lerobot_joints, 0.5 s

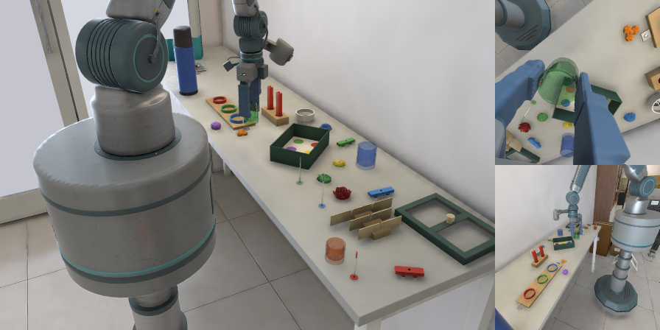R joints -44 43 112 0 25 89, 395 347 159, 0 0 -100, 70 71 0, 47. Torso joints 377. Base. Camera 7 -825 685, 25 82 -51, 95 -31 -4
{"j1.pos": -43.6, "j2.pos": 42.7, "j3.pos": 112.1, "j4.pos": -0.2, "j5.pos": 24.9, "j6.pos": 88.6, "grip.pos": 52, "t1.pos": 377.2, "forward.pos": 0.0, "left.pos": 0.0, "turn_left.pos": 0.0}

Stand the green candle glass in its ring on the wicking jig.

{"j1.pos": -43.5, "j2.pos": 42.6, "j3.pos": 112.2, "j4.pos": -0.1, "j5.pos": 24.9, "j6.pos": 88.3, "grip.pos": 46, "t1.pos": 377.2, "forward.pos": -17.8, "left.pos": 132.7, "turn_left.pos": 0.0}
